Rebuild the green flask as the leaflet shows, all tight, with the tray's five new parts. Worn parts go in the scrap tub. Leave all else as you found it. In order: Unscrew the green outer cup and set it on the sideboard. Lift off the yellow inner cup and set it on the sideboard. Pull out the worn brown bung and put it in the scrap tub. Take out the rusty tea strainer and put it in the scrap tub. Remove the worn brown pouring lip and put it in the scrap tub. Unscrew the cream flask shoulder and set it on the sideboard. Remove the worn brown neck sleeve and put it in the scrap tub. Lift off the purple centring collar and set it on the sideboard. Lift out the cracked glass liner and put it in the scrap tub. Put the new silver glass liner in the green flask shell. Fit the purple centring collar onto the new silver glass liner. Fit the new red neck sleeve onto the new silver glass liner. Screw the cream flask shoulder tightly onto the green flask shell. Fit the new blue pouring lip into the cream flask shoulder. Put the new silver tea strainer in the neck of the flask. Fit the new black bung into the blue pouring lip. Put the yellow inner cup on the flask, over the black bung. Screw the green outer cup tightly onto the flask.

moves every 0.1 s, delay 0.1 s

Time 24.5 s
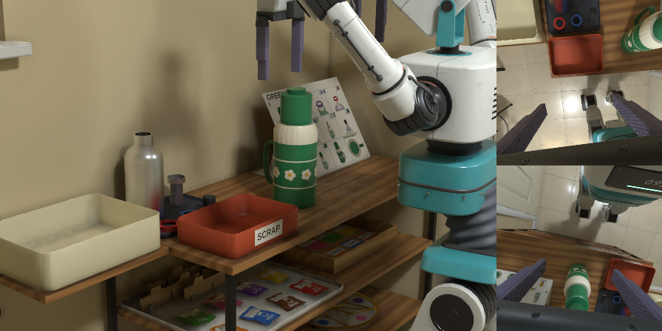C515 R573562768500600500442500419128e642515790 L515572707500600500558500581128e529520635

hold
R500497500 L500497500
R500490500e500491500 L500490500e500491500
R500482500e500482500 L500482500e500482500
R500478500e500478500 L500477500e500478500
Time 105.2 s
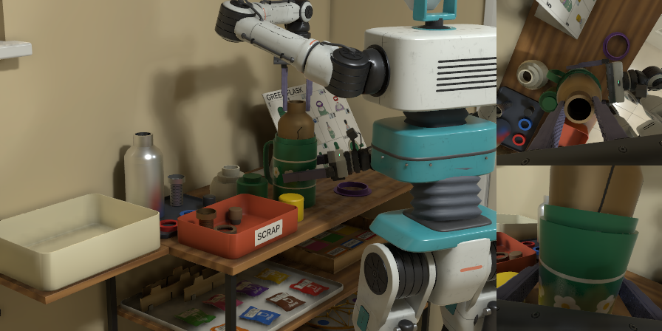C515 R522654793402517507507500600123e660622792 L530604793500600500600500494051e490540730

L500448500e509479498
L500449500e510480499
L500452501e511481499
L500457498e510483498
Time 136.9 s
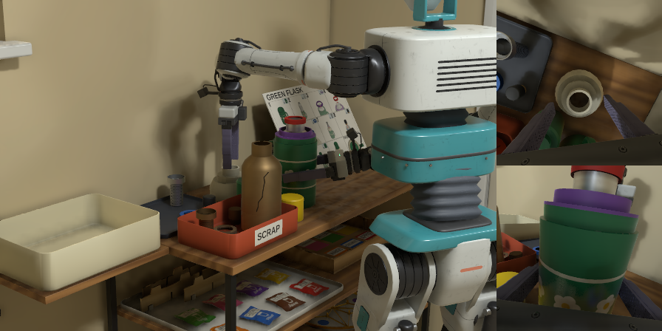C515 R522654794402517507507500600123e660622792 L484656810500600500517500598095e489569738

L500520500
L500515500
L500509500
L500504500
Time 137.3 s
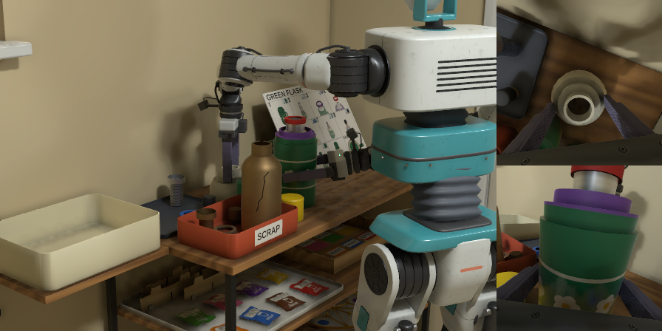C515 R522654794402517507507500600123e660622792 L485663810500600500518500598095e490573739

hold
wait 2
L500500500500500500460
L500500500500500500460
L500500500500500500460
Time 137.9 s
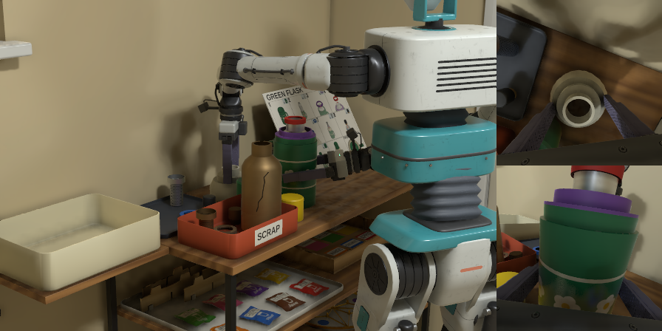C515 R522654794402517507507500600123e660622792 L484664810500600500518500598095e490573739

L500500500500500500460
L500500500500500500490
L500500500500500500490
L500496500500500500490
L500489500
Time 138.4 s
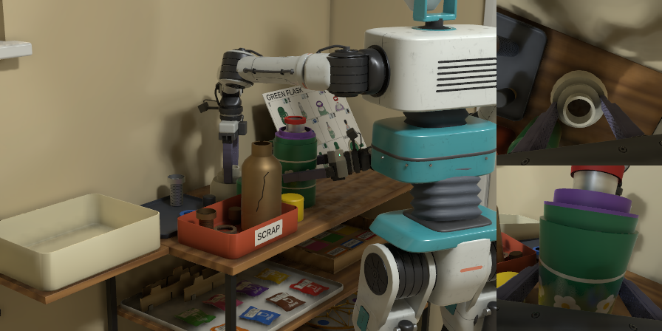C515 R522654794402517507507500600123e660622792 L484664810500600500517500598079e490573739

L499474500500498500500
L499457500500496500500e496476496
L499445501500494500500e497469496
L499440500500492500500
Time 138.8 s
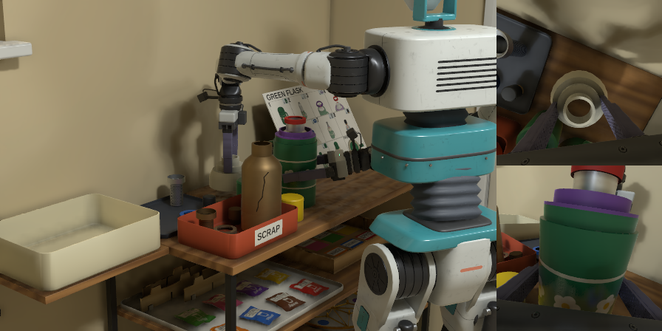C515 R522654794402517507507500600123e661622792 L484654810500600500515500599079e489567737

L501439499499491500500
L504438498499490500500
L511440496500489500500e502470495
L519443493500489500500
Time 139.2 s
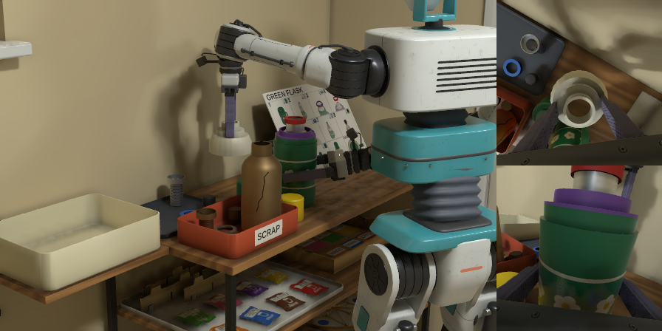C515 R522654794402517507507500600123e660622792 L485624810499600500499500600079e489552734

L528448490500489500500
L538455487499489499500
L545463484499489499500
L550472482500490499500e503480492
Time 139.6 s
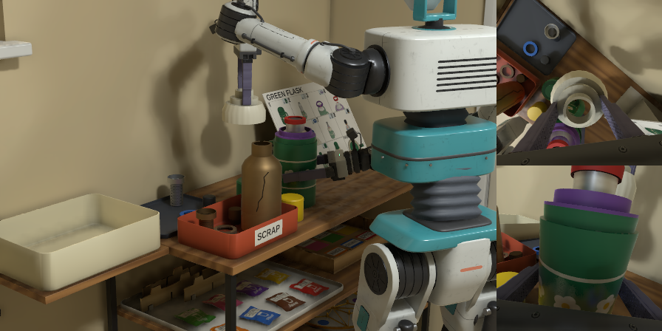C515 R522654794402517507507500600123e660622792 L496605806500600500484499599079e489543731

L554482481500491499500e504482494
L556492479499491499500e505487497
L550502481499493499500e504492500
L537512485500495499500
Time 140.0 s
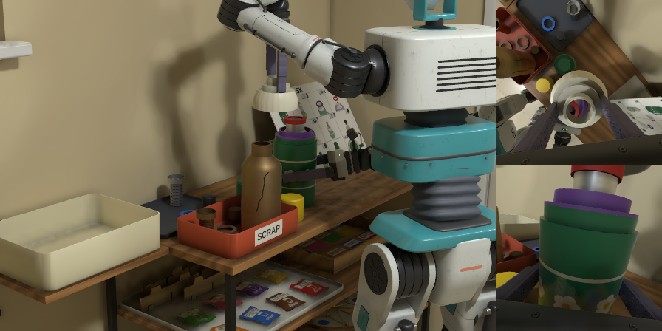C515 R522654794402517507507500600123e660622792 L519596798499600500470499595079e491536728

L523520490500497499500
L510528495
L502530499
L500527500
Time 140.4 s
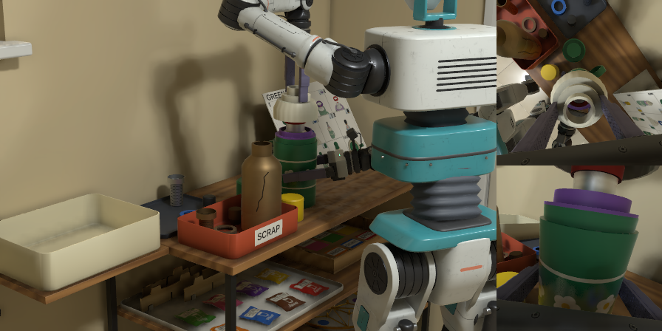C515 R522654793402517507507500600123e660622792 L530606793500600500465500594079e490538729

L500519500
hold
L500501500
hold
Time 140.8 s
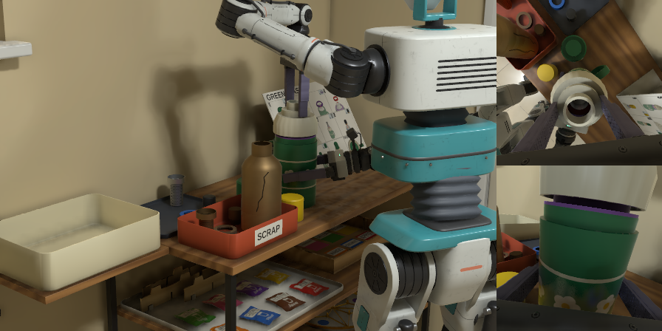C515 R522654793402517507507500600123e660622792 L530612793500600500465500594079e489541730

hold
L500500500
L500502500
L500504500
L500505500
L500505500
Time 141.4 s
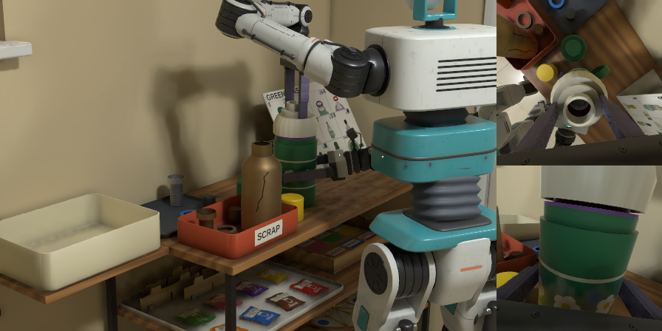C515 R522654793402517507507500600123e660622792 L530613793500600500465500594079e489541730

L500504500
L500502500
hold
hold
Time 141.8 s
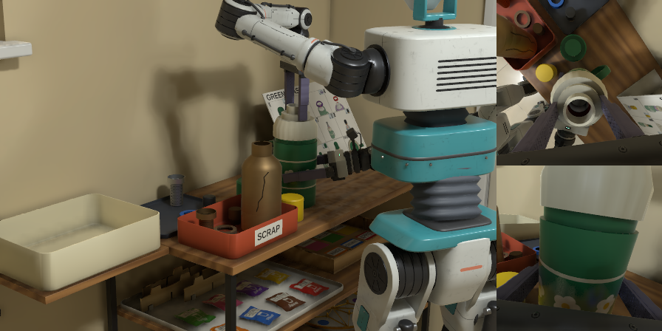C515 R522654794402517507507500600123e660622792 L530615793500600500465500594079e489542730

L501504499
L501507499500502500500
L500505500500514500500e500501500
L500502500500529500500e500501500
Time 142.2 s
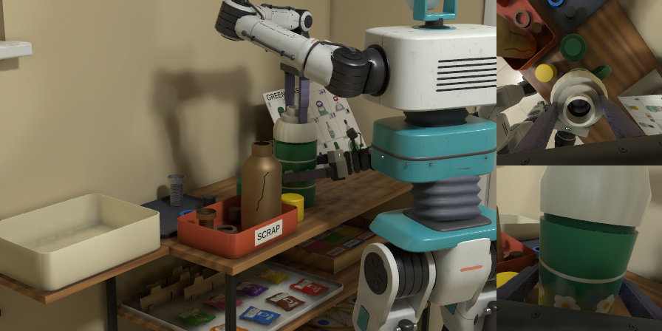C515 R522654794402517507507500600123e660622792 L530616793500600500468500595079e489542730

L500502500500542500500
L499502500500551500500
L499502500500554500500
L499502500500555500500e498506500
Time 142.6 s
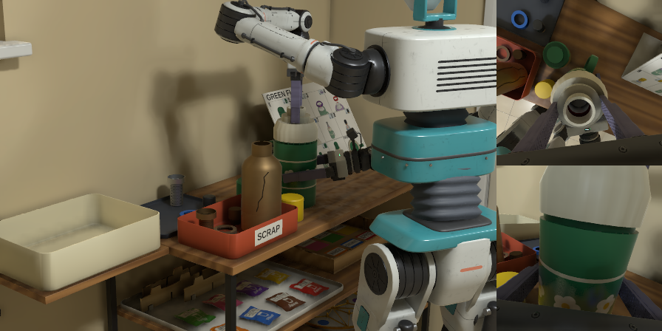C515 R522654793402517507507500600123e660622792 L530617793500600500533500595079e488546731

L499503500500555500500
L499503500500555500500
L499502500500555500500e498506500
L499502500500555500500
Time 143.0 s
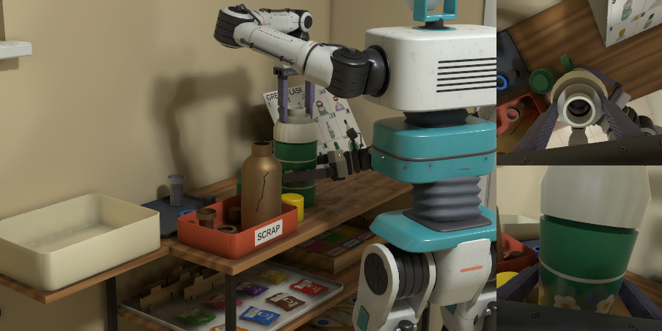C515 R522654793402517507507500600123e660622792 L530617793500600500591500541079e487548731

L499502500500555500500
L499501500500555500500e499505501
L499501500500555500500
L500501500500555500500
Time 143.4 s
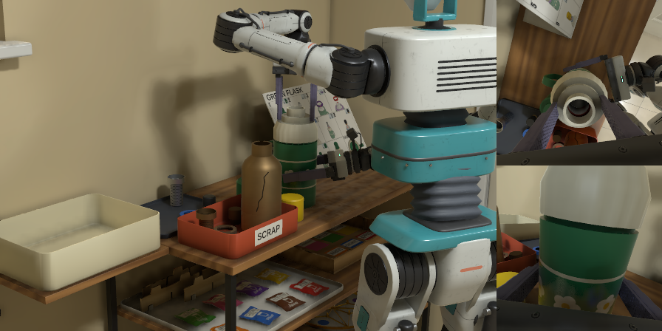C515 R522654793402517507507500600123e660622792 L530617793500600500592500461079e487550731

L500501501500554500500e499504500
L500500501500554500500
L500500501500555500500
L500500500500555500500e499504500
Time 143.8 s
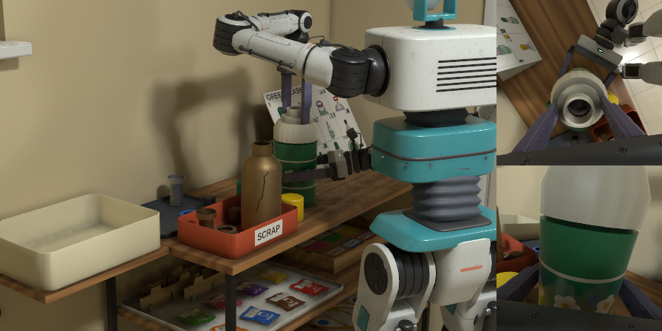C515 R522654793402517507507500600123e660622792 L530617793500600500543500410079e487552732

L500500500500554500500
L500500500500554500500
L500500500500554500500e500503501
L500500500500554500500
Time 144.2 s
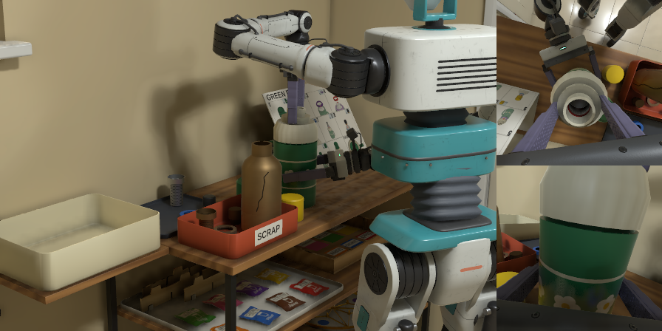C515 R522654793402517507507500600123e660622792 L530617793500600500454500411079e486554732

L500500500500554500500
L500500500500554500500e500501500
L500500500500554500500
L500500500500553500500
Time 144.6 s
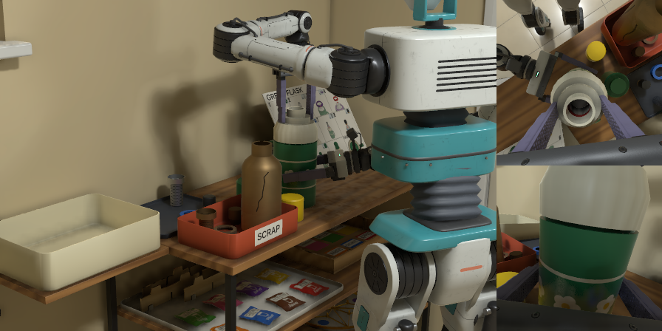C515 R522654793402517507507500600123e660622792 L530617793500600500407500463079e486555732

L500500500500546500500
L500500500500537500500
L500500500500521500500
hold
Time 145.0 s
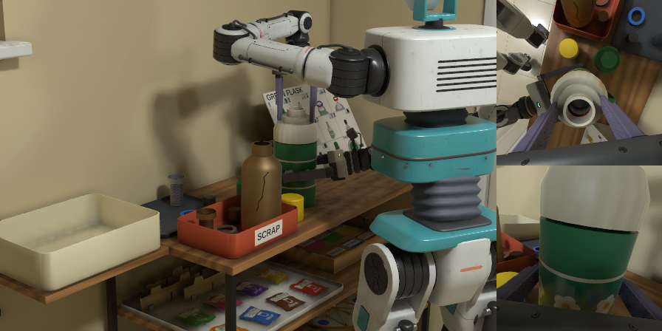C515 R522654793402517507507500600123e660622792 L530617793500600500405500531079e486558732

hold
L500500500500501500515
hold
hold
